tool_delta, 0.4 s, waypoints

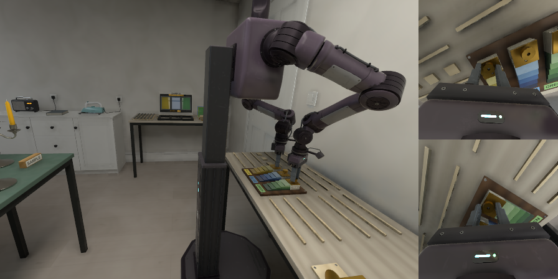R 431 418 824, 0 100 0, -72 0 -70, 32. L 406 418 992, 0 100 0, -35 0 -94, 32. Base. Camera 478, 1 28 96, 100 -4 0

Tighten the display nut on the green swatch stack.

R499499500500500440480 L500500501500500441481
